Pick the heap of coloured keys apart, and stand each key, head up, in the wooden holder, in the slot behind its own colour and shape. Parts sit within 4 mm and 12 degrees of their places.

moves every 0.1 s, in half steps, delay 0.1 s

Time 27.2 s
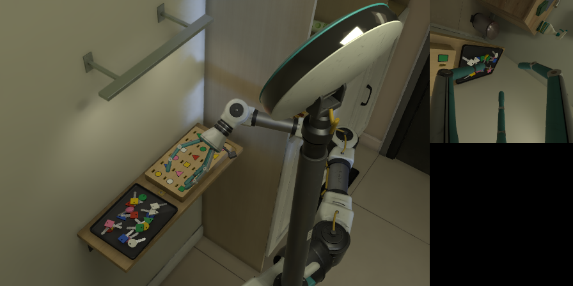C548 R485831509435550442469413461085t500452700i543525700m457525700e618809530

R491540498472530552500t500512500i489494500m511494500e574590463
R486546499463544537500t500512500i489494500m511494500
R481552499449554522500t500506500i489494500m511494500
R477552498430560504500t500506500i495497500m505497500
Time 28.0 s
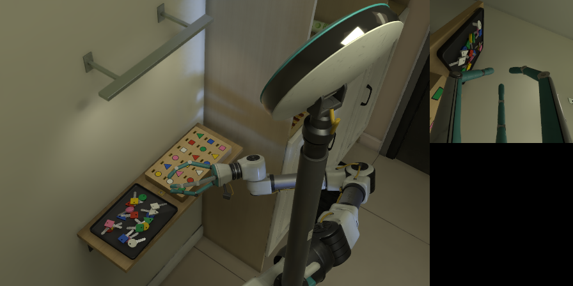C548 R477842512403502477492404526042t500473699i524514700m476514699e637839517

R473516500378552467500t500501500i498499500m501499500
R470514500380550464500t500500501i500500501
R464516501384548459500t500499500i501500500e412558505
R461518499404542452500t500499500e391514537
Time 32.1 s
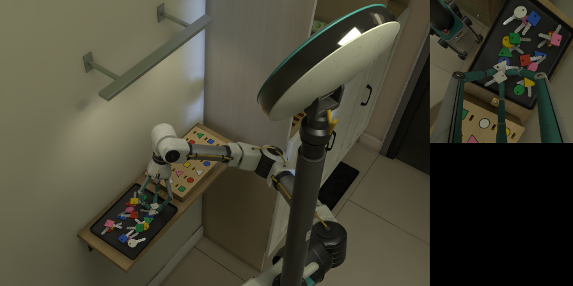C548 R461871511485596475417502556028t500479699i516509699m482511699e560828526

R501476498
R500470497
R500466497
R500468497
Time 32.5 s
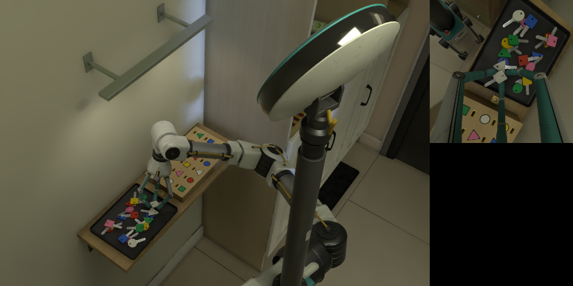C548 R461867511485596475417502556028t500479699i516509699m482511699e559825526

R500474497
hold
hold
hold
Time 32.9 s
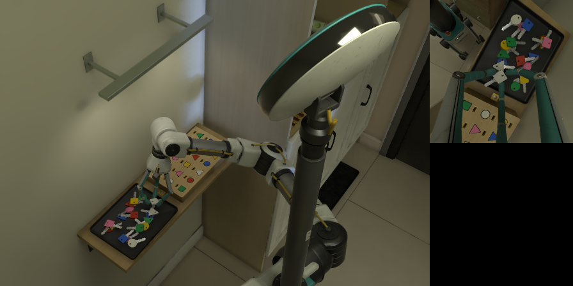C548 R461864511485596475417501556028t500479699i516509699m482511699e559824526

R501496496
hold
hold
R500498497
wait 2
R503492500504506505500
R505486506509514512500
R515474521516526522500
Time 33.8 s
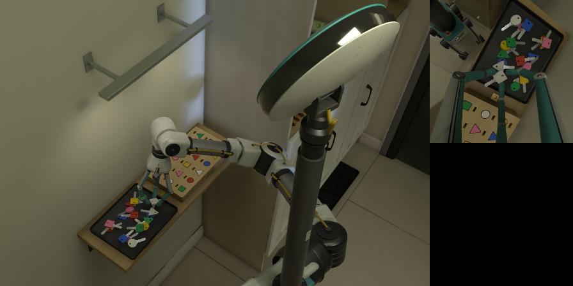C548 R461863511483596476418500558028t500479699i516509699m482511699e561824527

R521466535522538531500
R530456554526546539500
R536450569525548543500
R540448581522548544500
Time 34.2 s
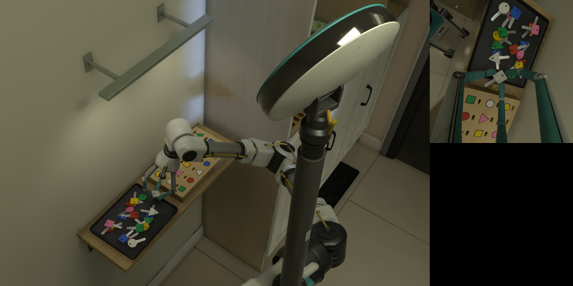C548 R463858520463593495435478573028t500479699i516509699m482511699e577827531

R541450590520548544500
R539454596516546546500e613526498
R538456600515544548500
R539462603513542549500
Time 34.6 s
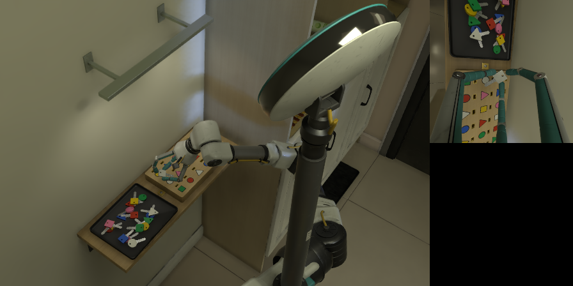C548 R468850535444581515462458582028t500479699i516509699m482511699e591830531

R538468604512542551500
R536478606509542556500
R535486605508542560500
R531502600504540565500
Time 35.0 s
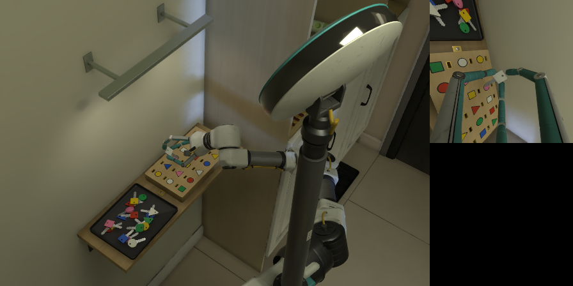C548 R474843557427557538502447584028t500479699i516509699m482511699e611840527

R524518592504538565500
R517542582503530554500
R509562569503520540500e516592445
R503566547502510524500
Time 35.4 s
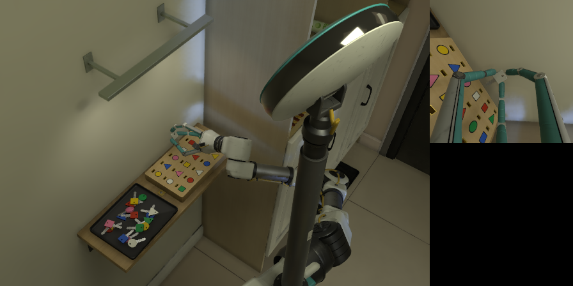C548 R477844572422533553534451580028t500479699i516509699m482511699e617853520

R499558524
R498538509
R499520502
hold
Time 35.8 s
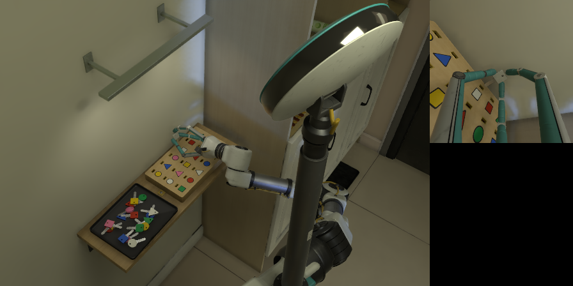C548 R478854579421524557543455578028t500479699i516509699m482511699e618863513

hold
hold
R498498496
hold
hold
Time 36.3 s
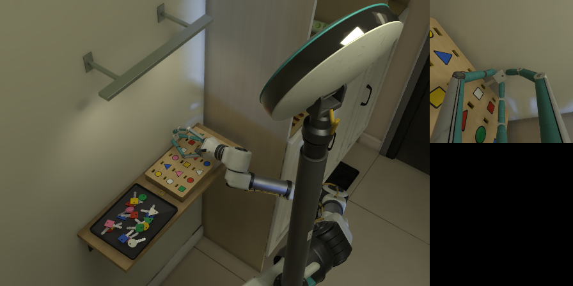C548 R477854579421524557543455578028t500479699i516509699m482511699e617863513

hold
R500502497m502496499
R502508497t500503499i499499499m503496499
R502512497503500500500
R502512497m503496499
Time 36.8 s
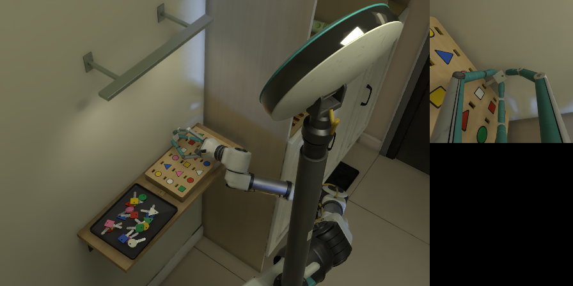C548 R478855579421524557543455578027t500479699i515509699m482511699e617864513

R501508496t500503500
R502504494502500501500
R507500490502500504500
R512502487505500506500
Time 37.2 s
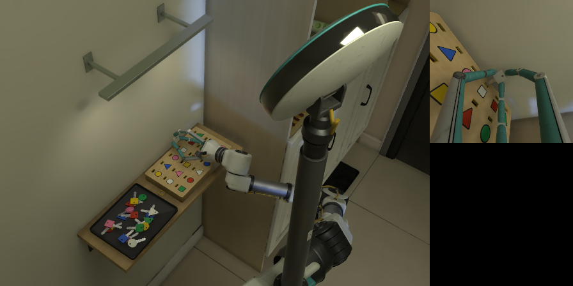C548 R478857579421523557543454578027t500479700i515508698m482511699e618866511

R512508487507500508500
R510514490507500508500
R505516494502500504500
R502516497498500499500
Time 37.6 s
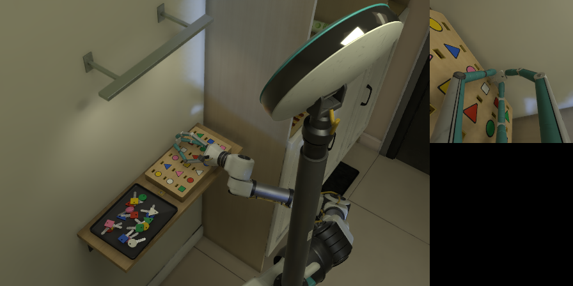C548 R480859578420518558545453576027t500479700i515508698m482511699e620869508

R500510497493500492500
R498506499491498486500e509458532
hold
R500500497496500492500
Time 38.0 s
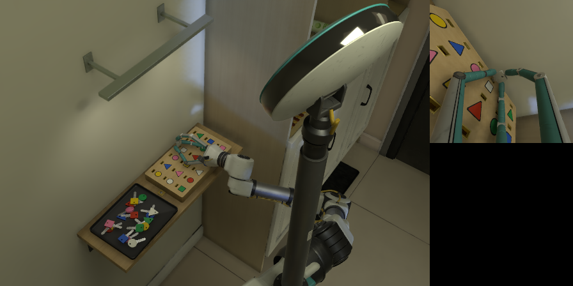C548 R480861578421524557542454578027t500479700i515508698m482511699e620868509

R500500497
R500496497498500499500
hold
hold
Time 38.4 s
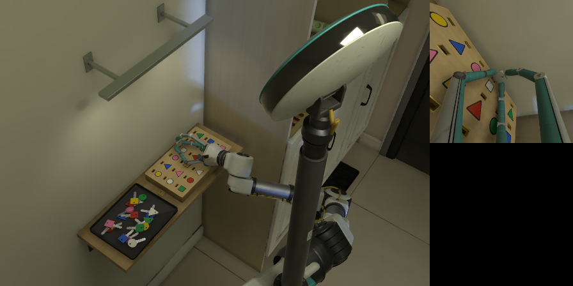C548 R480862578422526556541454579027t500479700i515508698m482511699e620865511

hold
Rt500501499m502498499
R501496496t500499500m500500501
R505492494i501501500m499500500
R507486490t500499500i502501500m498501500
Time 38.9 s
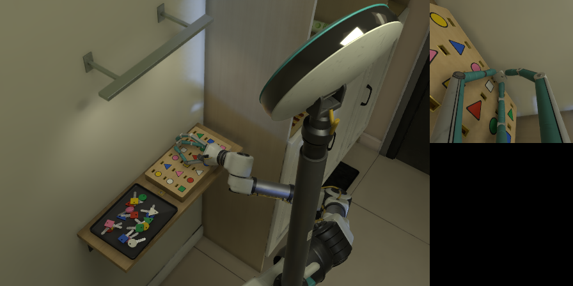C548 R480862578422527556541455579027t500478699i515508698m482511700e621865511

R511472478501500498500t500498500i503501500m498501499
R508458462499498494500t500497500i503502500m497501500e515466516
R487452436493496482500t500497500i504503501m498501500e493448537
R462456410488494469500i504503501e455440554
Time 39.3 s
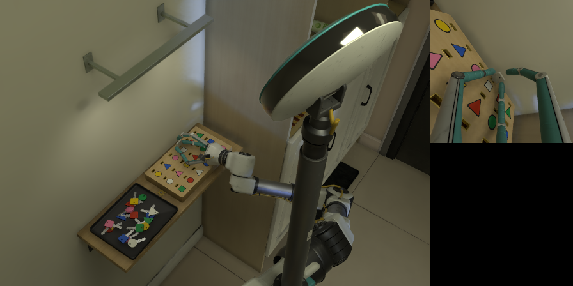C548 R481858575422527556541454579033t500476700i518510698m479512699e622863512

R439466393486492462500e420450555
R428478385486490462500e396462547
R424486384486490468500e382474535
R420490386487490471500e375480528
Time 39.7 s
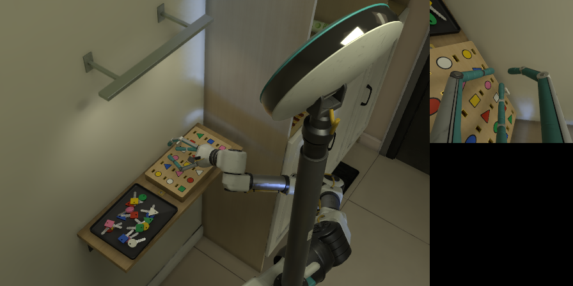C548 R472853557427547549527454584038t500474700i521512699m478513699e606854522

R417494390488492472500e370480519
R416498391489492475500e367480509
R416500391489492475500e367478499
R416502391488492476500e367478492
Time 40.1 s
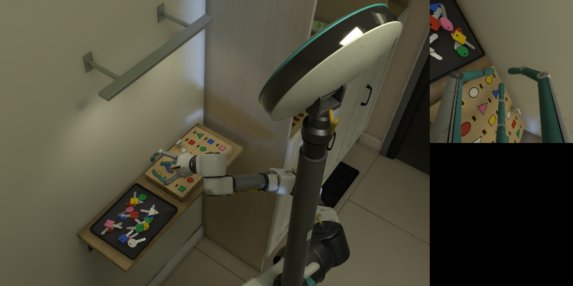C548 R460854540432560543517456588038t500474700i522512699m478513699e588852524

R415504393488492476500e367474485
R414508395488492476500e369474476
R414510395488492476500e372470468
R414512395486490475500
